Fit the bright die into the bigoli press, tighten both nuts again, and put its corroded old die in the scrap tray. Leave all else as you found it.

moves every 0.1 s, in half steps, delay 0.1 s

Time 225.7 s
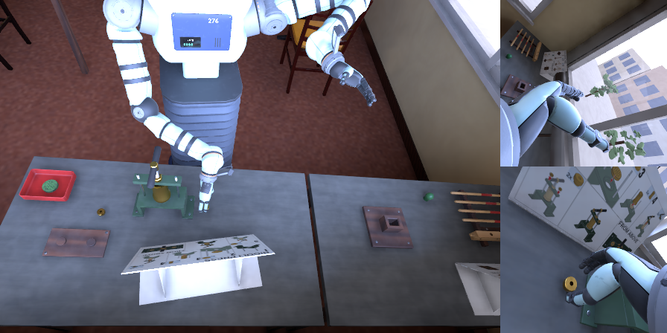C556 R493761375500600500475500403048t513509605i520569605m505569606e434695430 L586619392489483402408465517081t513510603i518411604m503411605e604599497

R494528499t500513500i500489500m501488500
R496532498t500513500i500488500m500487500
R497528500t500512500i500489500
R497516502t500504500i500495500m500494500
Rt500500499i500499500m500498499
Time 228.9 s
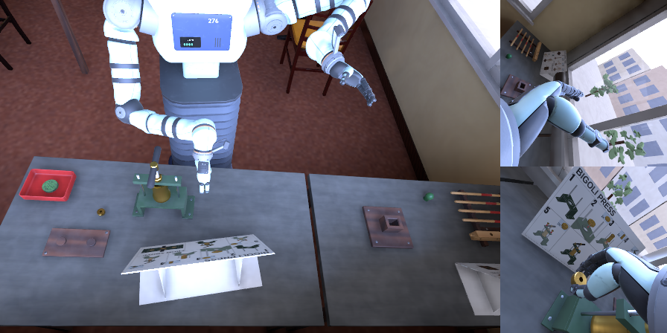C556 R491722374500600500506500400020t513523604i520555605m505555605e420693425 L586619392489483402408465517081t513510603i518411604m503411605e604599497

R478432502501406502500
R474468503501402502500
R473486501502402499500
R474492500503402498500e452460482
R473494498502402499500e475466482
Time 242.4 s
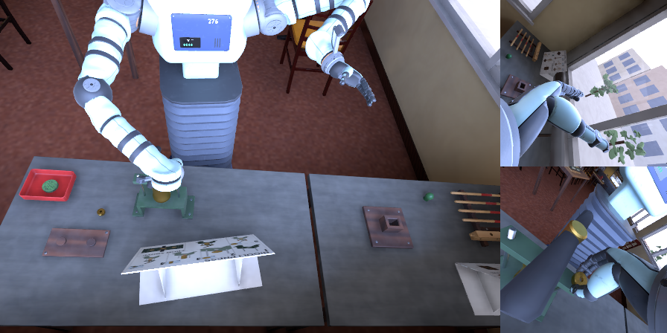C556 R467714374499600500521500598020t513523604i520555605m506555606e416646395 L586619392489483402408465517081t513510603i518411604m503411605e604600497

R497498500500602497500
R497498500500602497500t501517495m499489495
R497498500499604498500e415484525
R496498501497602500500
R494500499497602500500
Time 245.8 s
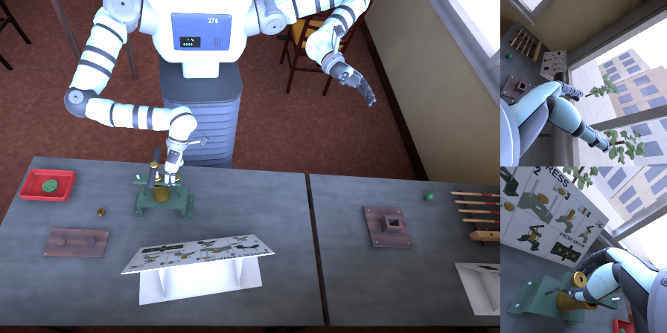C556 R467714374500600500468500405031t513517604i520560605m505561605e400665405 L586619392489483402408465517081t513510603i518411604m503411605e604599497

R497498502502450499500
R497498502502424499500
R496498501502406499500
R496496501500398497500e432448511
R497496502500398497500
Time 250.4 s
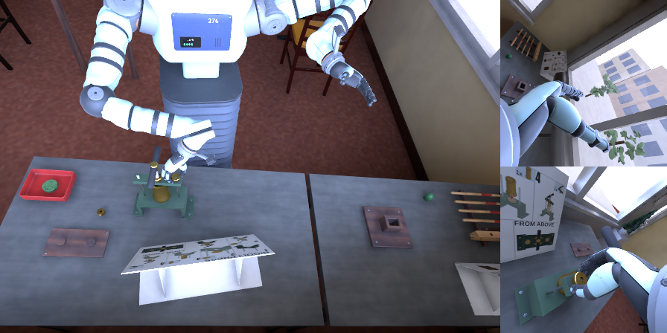C556 R467714374500600500415500448020t513523604i519555605m506555605e416654397 L586619392489483402408465517081t513510603i518411604m503411605e604599497

R496496501499520498500
R496496501499548498500
R496496501500574500500
R497496502501592502500
R497496502500600500500
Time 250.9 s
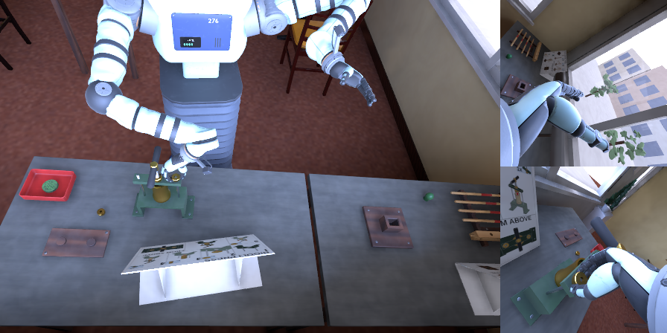C556 R467714374500600500402500479020t513523605i519554605m505555605e422649396 L586619392489483402408465517081t513510603i518411604m503411605e604599497

R496496501500602500500
R497496502500602500500
R497496502500602500500
R497496502500602500500
R497498502499602498500
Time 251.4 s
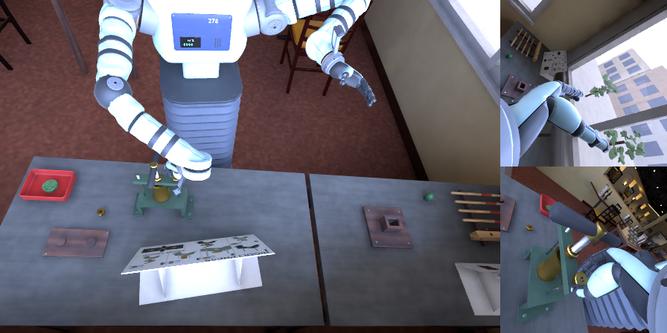C556 R467714374500600500434499575020t513523604i519555605m505555605e429643395 L586619392489483402408465517081t513510603i518411604m503411605e604599497

R497498502499600498500e453516499
R497498502500600500500e437528504
R497498502500602500500
R498498501499602498500t501516495i499494498m500492497
R498498501499600498500t501517495i499493498m500491497
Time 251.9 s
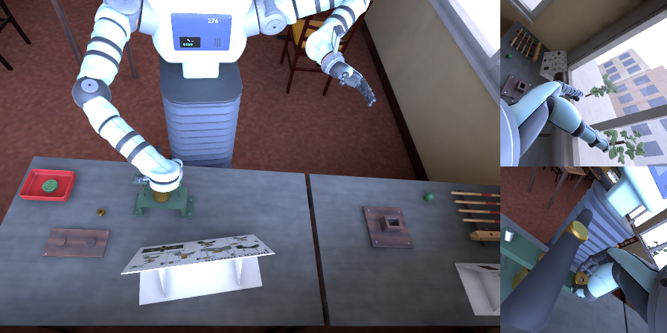C556 R467714374499600500526500597020t513523604i519555605m505556605e414647395 L586619392489483402408465517081t513510603i518411604m503411605e604600497

R498498501500600497500t501518495
R498498501500600497500
R497498500499602498500
R497498500497602500500e431466522
R497500500497600500500
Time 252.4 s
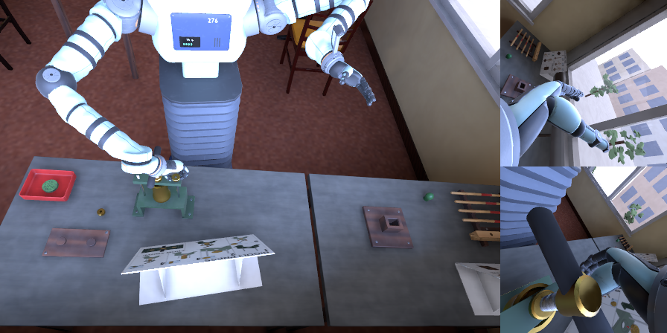C556 R467714374499600500595501532020t514524605i520556605m505556605e391646401 L586618392489483402408465517081t513510603i518411604m503411605e604599497

R497498500499592498500
R497498500499578498500e488456502
R498500501499570498500e482512512
R498500501500578500500e473564524
R497500500498594501500
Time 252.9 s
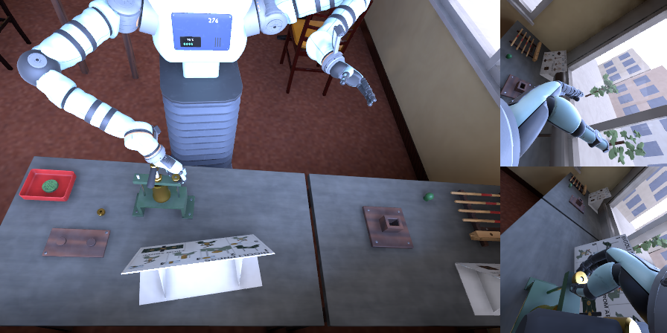C556 R467714375499600501592501461020t514524605i520555605m505556605e383637404 L586619392489483402408465517081t513510603i518411604m503411605e604599497

R497498500496602501500
R497498500496604501500
R496498498497604500500
R496498498497602500500
R497498500497590502500t498517494e569534483
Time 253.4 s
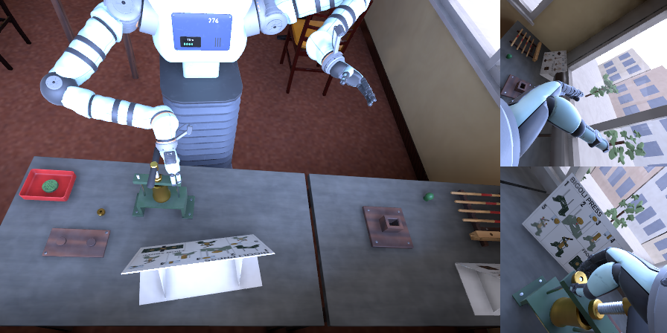C556 R467714375501600501513501401020t515523605i520555605m505555605e387655405 L587619392489483402408465517081t513510603i518411604m503411605e604599497

R497498500497574502500
R496498501498544501500
R496496501498516501500
hold
hold
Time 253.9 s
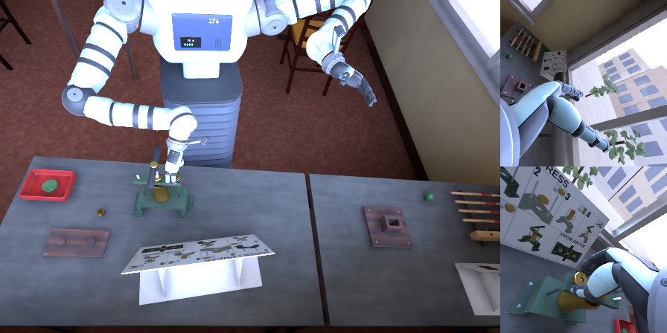C556 R467714374501600499468500405020t513522605i519554605m505555605e400661403 L586619392489483402408465517081t513510603i518411604m503411605e604599497

Rt501516495i499495498m500493497
Rt500507499i500498500m500497499
Rt500499500i500501500m500501500
Rt500499500i500501500
Rt500499500i500502500m500502500
Rt499499500i500502500m500503500
Rt499497500i500504500m500505500
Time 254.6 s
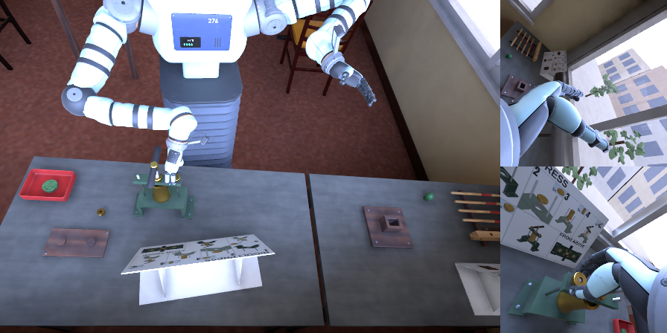C556 R467714374500600499468499405024t513520605i520556605m505556605e400661403 L586619392489483402408465517081t513510603i518411604m503411605e604599497

Rt499496499
Ri500502500
Rt500499499i500501500
Rt500501500i500501500
hold
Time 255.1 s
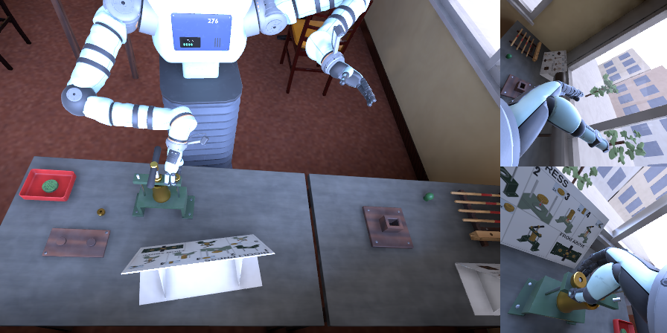C556 R467714374500600499468499405032t513516604i520560605m505561605e400661403 L586619392489483402408465517081t513510603i518411604m503411605e604599497

R497498502500498500500
R497498502500478500500i500501500
R498498501500450500500
R497498502502426499500
R497498502502408499500
R496496501500398500500e436450513
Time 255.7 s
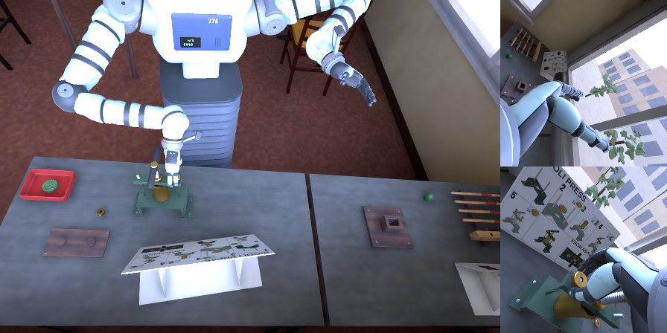C556 R467714374500600500502500400032t513517604i520561605m505561605e392659405 L586619392489483402408465517081t513510603i518411604m503411605e604599497

R496496501502396499500
R498498501502398499500
R500496503502400499500
R500496503503408498500e511418478
R499494498502420496500
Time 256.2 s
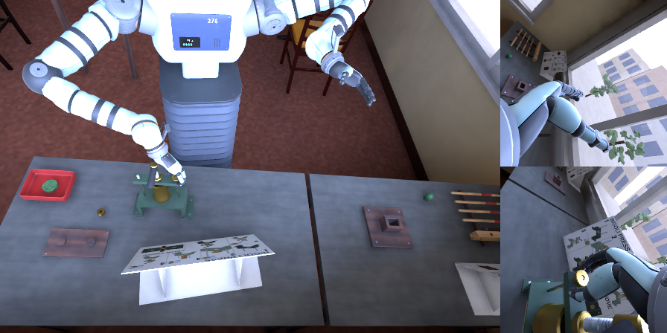C556 R466715375498600500583502444032t513517604i520561605m505561605e381644406 L586619392489483402408465517081t513510603i518411604m503411605e604599497

R498492494500426497500e515490490
R500494497502418499500
R500496503502404499500
R500496503500398497500
R501496502502396499500
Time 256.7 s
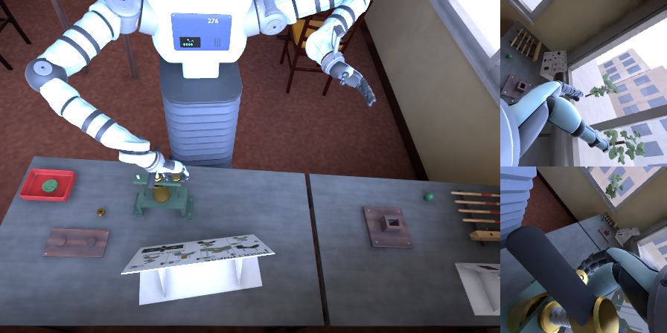C556 R466714374499600500598501522032t513517604i520561605m505561605e387643402 L586619392489483402408465517081t513510603i518411604m503411605e604599497

R501498502501396502500
R501498502501398502500e594506476
R500496503498398501500
R498496501498398501500
R497498502498396504500
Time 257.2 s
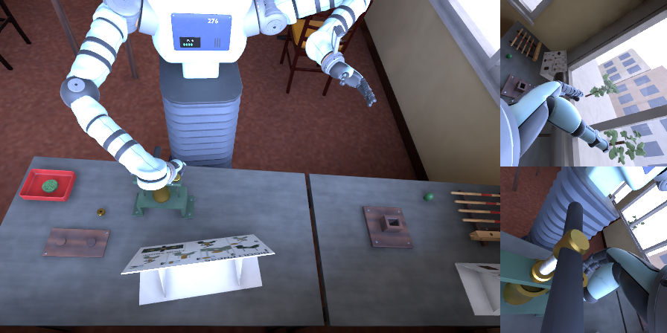C556 R467714374501600500537499593032t513517604i520561605m505561605e408648396 L586619391489483402408465517081t513510603i518411604m503411605e604599497

R498496501498396504500e582490496
R497496500497398502500
R497496500497396502500
R497498500497396502500
R496498501497398502500
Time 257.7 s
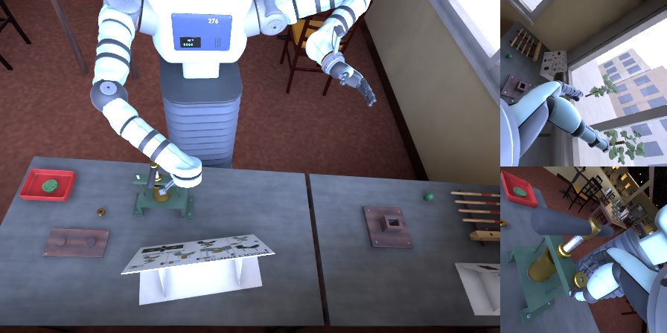C556 R467714374501600501443500582032t513517604i520561605m505561605e426648395 L586619392489483402408465517081t513510603i518411604m503411605e604599497

R496496501497398502500e502496499
R498496501498398501500e490492497
R498498501498398501500e479502499
R498498501498400501500
R498496501500412500500
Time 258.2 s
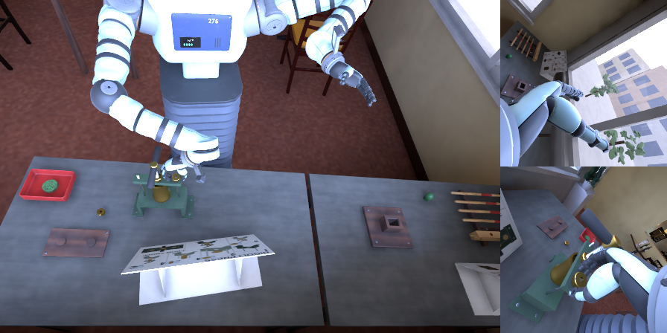C556 R467714374500600501400500508032t513517604i520561605m505561605e424648395 L586619392489483402408465517081t513510603i518411604m503411605e604599497

R496496501500430500500
R496498501499460498500
R498500501499486498500
hold
hold
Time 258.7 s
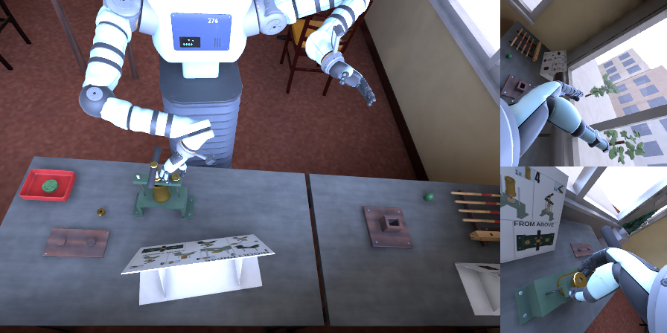C556 R467714374500600500415500447032t513517604i520561605m505561605e415655398 L586619392489483402408465517081t513510603i518411604m503411605e604599497

hold
R497496502
Rt500505500i500496500m500495500
hold
Rt500505500i500496500m500495500
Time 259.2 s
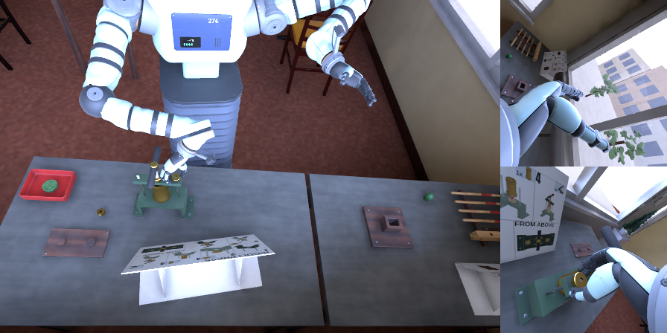C556 R467714374500600500415500448030t513518604i520560605m505560605e415655397 L586619392489483402408465517081t513510603i518411604m503411605e604599497

Rt500499500i500496500m500495500
Ri500496500
Rt500503499i500501500m500499499
Rt501511498i500498499m500497498
Rt501518496i499495499m500494497
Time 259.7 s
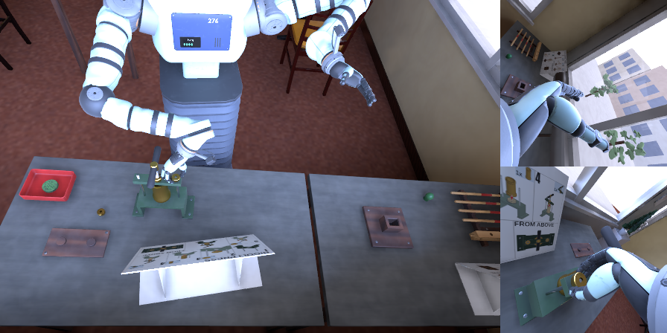C556 R467714374500600500415500448024t513518605i520555605m505555606e415655397 L586619392489483402408465517081t513510603i518411604m503411605e604599497

Rt501519495i499494498m500492497
Ri499493498m500491497
R496498501500514500500
R496498501500540500500t501517495
R497498502500566500500
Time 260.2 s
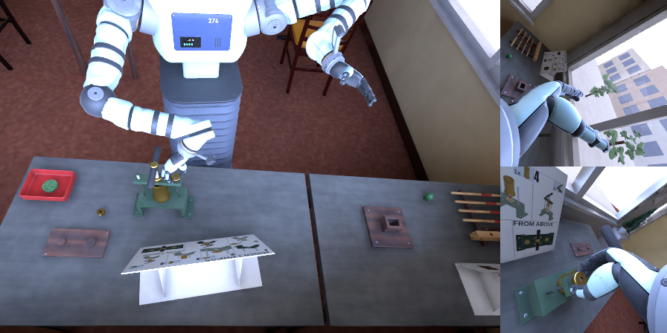C556 R467714374500600500413500451020t513522604i520554605m506554605e416654397 L586619392489483402408465517081t513510603i518411604m503411605e604599497

R497498502500586500500
R497496502500598500500
R497496502500600500500
R497498502500602500500
R497498502500602500500
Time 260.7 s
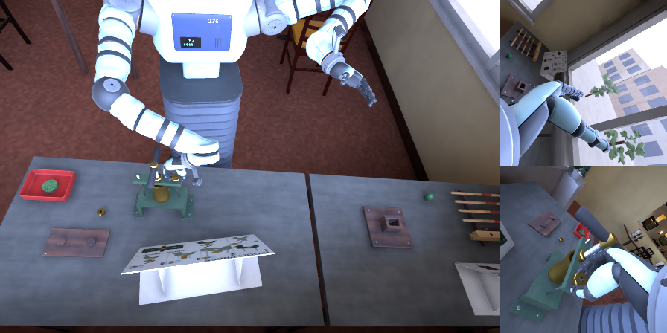C556 R467714374500600500405500530020t513522604i520554604m506555605e428644395 L586619391489483402408465517081t513510603i518411604m503411605e604599497

R497498502500600500500
R498498501499600498500
R498498501499600498500
R496498501500600500500e443522502
R496498501500600500500e424534507
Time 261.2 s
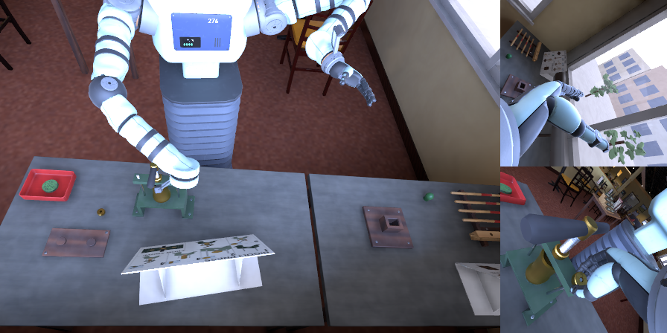C556 R467714375499600500472500596020t513522604i520554605m506555605e424644395 L586619392489483402408465517081t513510603i518411604m503411605e604599497

R497498502499602498500
R497498500499602498500
R497498500499600498500
R496498501499600498500
R496498501499602498500e416486526
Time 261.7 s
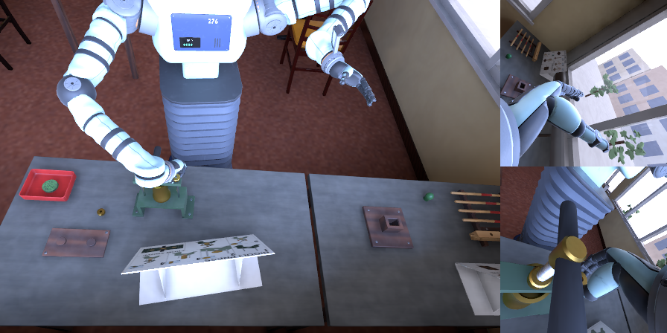C556 R467714375499600500564500577020t513523604i520555605m506555605e401648398 L586619392489483402408465517081t513510603i518411604m503411605e604600497

R497498500499602498500
R497500500497602500500
R494500499497596500500
R496498501496582498500
R497500502499572498500e482496509
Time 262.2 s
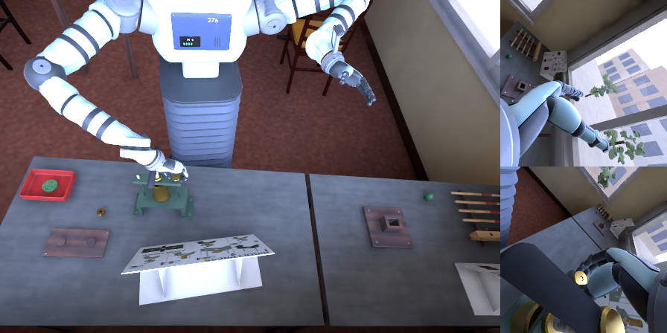C556 R467714374499600501600501491020t514523604i520555605m506555605e385640403 L586619392489483402408465517081t513510603i518411604m503411605e604599497

R498500504500578500500e473556524
R497500502497592500500
R496498501494600499500
R496498501496602501500
R497498500497602500500
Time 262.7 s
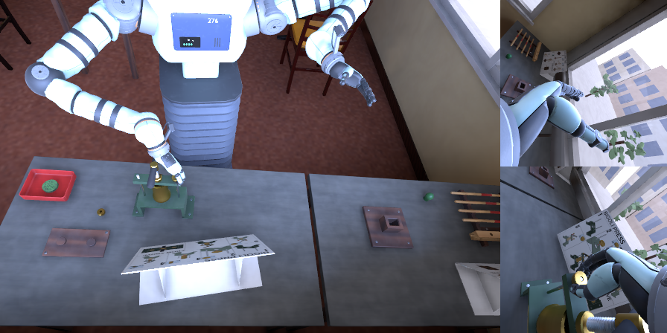C556 R467714375500600501562501421020t514523604i520555605m506555605e382650407 L586619392489483402408465517081t513510603i518411604m503411605e604599497

R497498500498604501500
R497498500497594502500e570540485
R497498500497576502500
R496496501497550502500t499517495
hold
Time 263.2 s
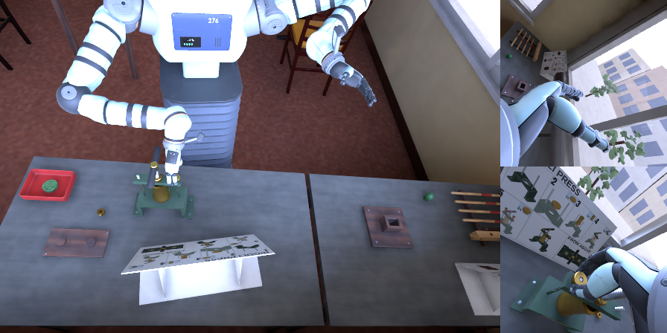C556 R467714374501600501477501403020t514522604i520554605m506554605e397662404 L587619392489483402408465517081t513510603i518411604m503411605e604599497

R497498502500504503500
hold
hold
Rt500516495
Rt500508498i500497499m500496498
Rt500499500i500501500m500500501
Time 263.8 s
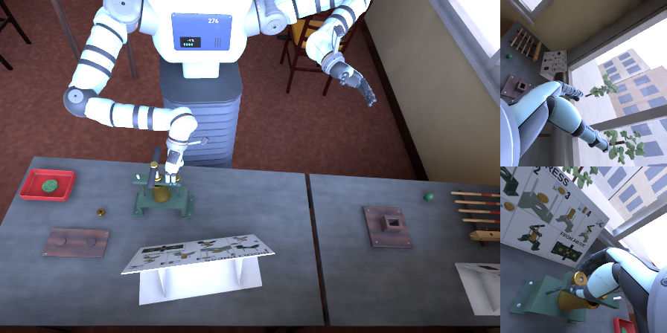C556 R467714374500600500468500405020t513522604i520554605m506555605e400663404 L586619392489483402408465517081t513510603i518411604m503411605e604599497

Rm500501500
Rt500499500i500502500m500502500
Rt500498500i500502500m500502499
Rt500497500i500503500m500503500
Rt499496500i500503500m500503500
Rt500498500i500502500m500503500
Rt499499500
Ri500501501
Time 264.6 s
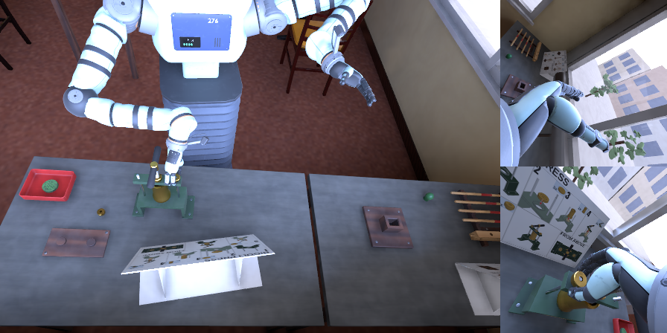C556 R467714375500600500468500405031t513517605i520559605m506560605e400664404 L586619392489483402408465517081t513510603i518411604m503411605e604599497

hold
Rt500501500i500501500
R498496501500482500500
R497498500500456500500
R496498501500430500500
R497498502500410497500e430460512
R497498502500400497500
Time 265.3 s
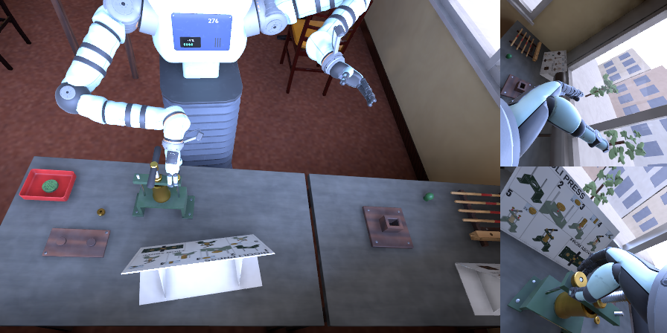C556 R467715374499600500498500400031t513518605i520561605m506561605e393661405 L586619392489483402408465517081t513510603i518411604m503411605e604599497

R497496502502396499500
R497496502502396499500
R498496501502400499500
R500496500502406496500e508422478
R500494500502416496500
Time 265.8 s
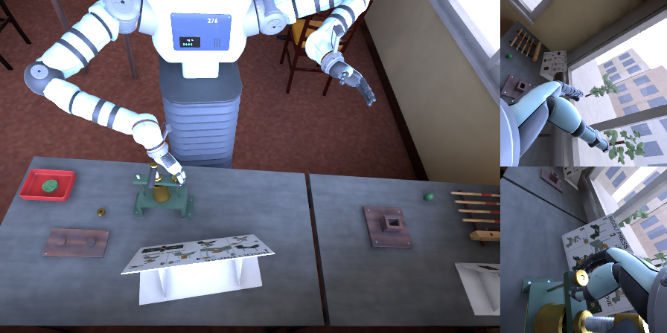C556 R466715375498600500581502441031t513518605i520561605m506561605e381647406 L586619392489483402408465517081t513510603i518411604m503411605e604599497

R496494495499424498500e516480488
R498496497500416500500
R500496503502404499500
R501494504503398498500
R500496503502396499500
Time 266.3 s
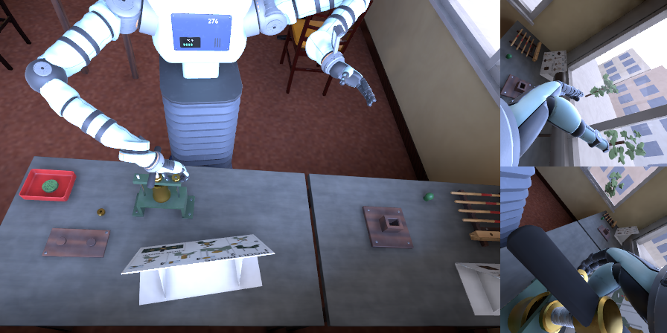C556 R466715374499600499599501510031t513518605i520561605m506561605e386644403 L586619392489483402408465517081t513510603i518411604m503411605e604600497

R501496502500398500500
R501496502501398502500
R501498502500398503500e599498477
R500498503500396503500
R498496501500396503500
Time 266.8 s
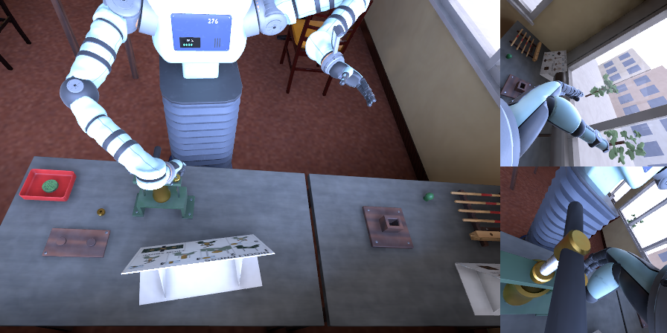C556 R467715374501600501539499592031t513518605i520561605m506561605e408649397 L586619391489483402408465517081t513510603i518411604m503411605e604600497

R498496501497398502500
R498496501497398502500
R496496501497396502500
R496496501497396502500
R498498501497398502500e518496501
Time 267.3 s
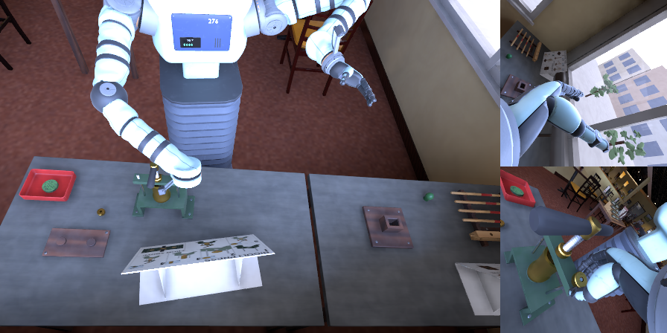C556 R467714375501600501445500584031t513518605i520561605m506561605e425649396 L586619392489483402408465517081t513510603i518411604m503411605e604600497

R497498500497398502500e506492498
R497496500498396501500e495490497
R498496501500398500500
R497496502500400500500
R497498502498412501500
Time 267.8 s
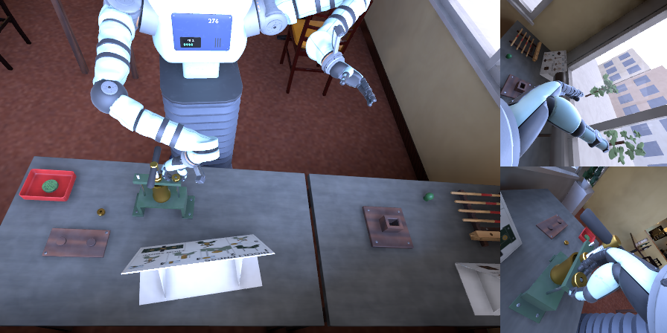C556 R467714374500600500400500510031t513518605i520561605m506561605e424648395 L586619392489483402408465517081t513510603i518411604m503411605e604599497

R498498501498428501500
R498498501500456500500
hold
hold
hold
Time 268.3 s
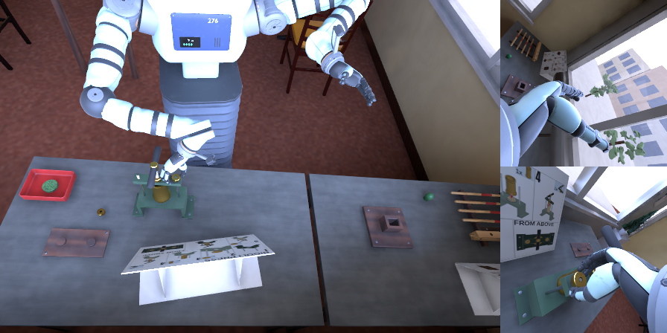C556 R467714374500600500415500448031t513518605i520561605m506561605e416656398 L586619392489483402408465517081t513510603i518411604m503411605e604599497

hold
R497498502499500498500
R498498501
hold
hold
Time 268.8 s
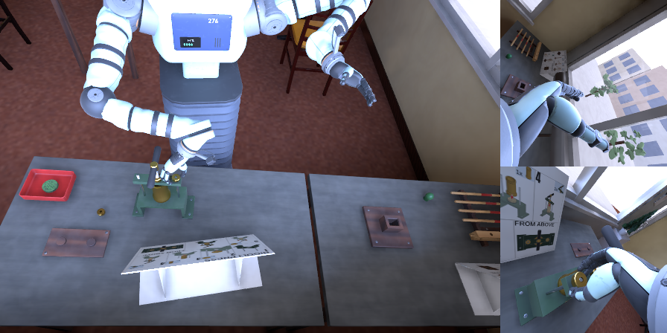C556 R467714374500600500415500448031t513518605i520561605m506561605e415656398 L586619392489483402408465517081t513510603i518411604m503411605e604599497

hold
Rt500505500i500496500m500496500
R497496502m500495500
Rt500505500i500496500
Rt499500500i500496500m500495500
Ri500496500m499500500
Rt500506499i499499500m499498499
Rt501514496i499497499m499495498
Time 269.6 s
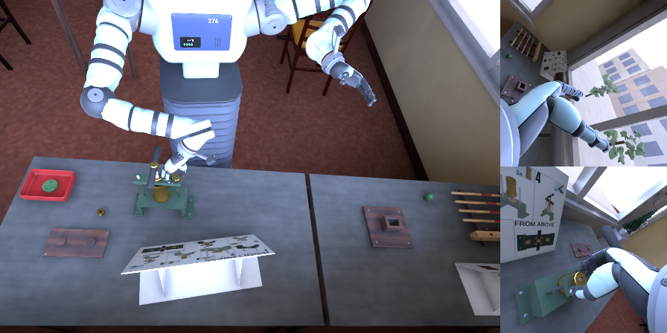C556 R467714374500600500415500448024t513520605i520555605m505556605e415656398 L586619392489483402408465517081t513510603i518411604m503411605e604599497

Rt502520494i499495498m500492497
Rt501517495m500493497
Rt501517495i499494498m500492497
R496496501500510500500
R496496501500536500500
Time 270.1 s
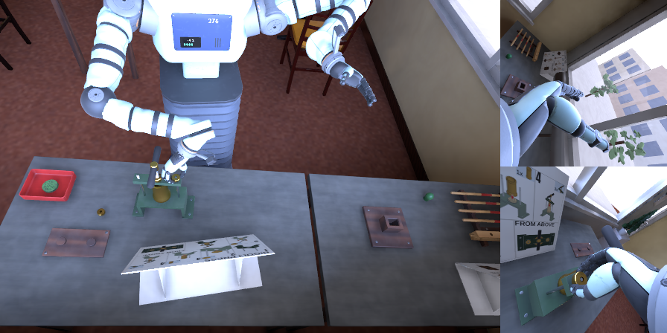C556 R467714374500600500415500448020t514523604i520555605m505555605e415656398 L586619392489483402408465517081t513510603i518411604m503411605e604599497

R496498501500564500500t500517495
R497496502500586500500
R497496502500598500500
R497496502500602500500
R497496502500602500500
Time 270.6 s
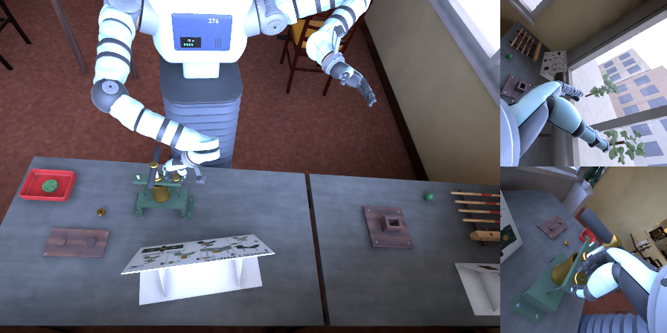C556 R467715374500600500402500519020t513523604i520555604m505555605e426647395 L586619391489483402408465517081t513510603i518411604m503411605e604599497

R497496502500600500500
R497496502499600498500
R497496502499600498500
R498498504500602500500
R500498503500602500500e446520502
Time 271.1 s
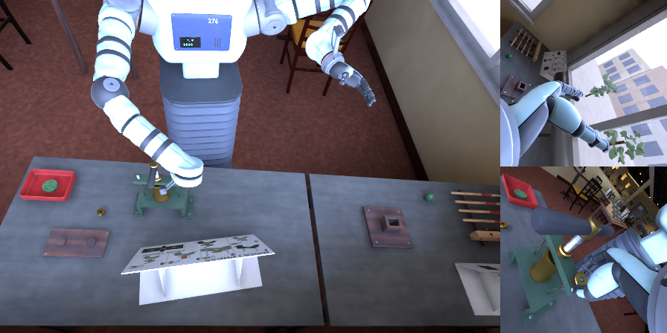C556 R467715374499600500461500592020t512523604i520555604m505556605e427644395 L586619392489483402408465517081t513510603i518411604m503411605e604599497

R498498501499600498500e427532507
R498498501500600497500
R498498501500600497500
R498498501500600500500
R498498501500602500500
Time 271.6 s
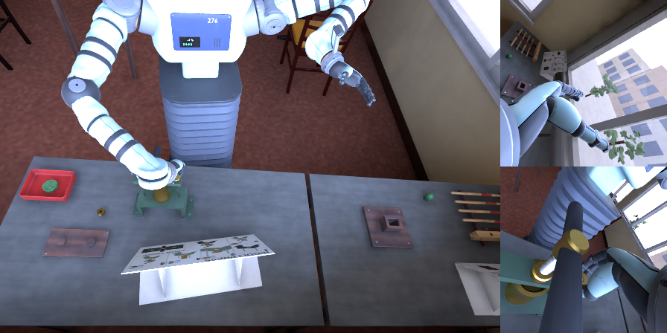C556 R467715374499600500554500584020t513523604i520555605m505556605e407649397 L586619392489483402408465517081t513510603i518411604m503411605e604599497

R500498500499602498500
R500498500499600498500e425476524
R499498498497602500500
R499498498497598500500
R497498500499586498500e477454506
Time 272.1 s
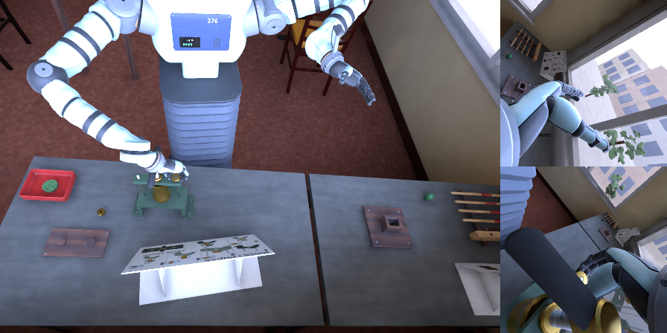C556 R467715375499600500600501502020t514523604i520556605m505556605e386644403 L586618392489483402408465517081t513510603i518411604m503411605e604600497

R498500501500576497500e477500513
R498500501500580500500e476558524
R497498500498594501500
R496498498497602500500
R499498498497604500500
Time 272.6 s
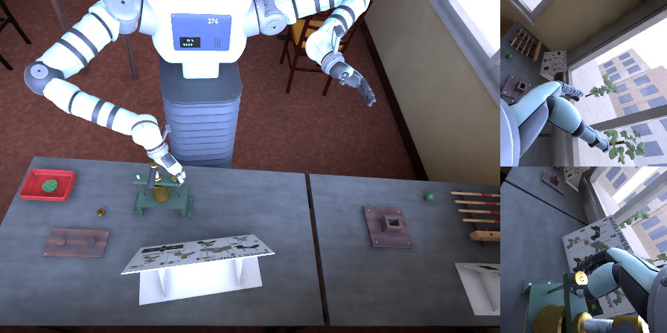C556 R467715375500600502569501428020t513523604i520555605m505556605e381648407 L586619392489483402408465517081t513510603i518411604m503411605e604599497

R499498498498604501500
R496498498498602501500
R496498498497592502500
R497498500497578502500
R497498500498552501500
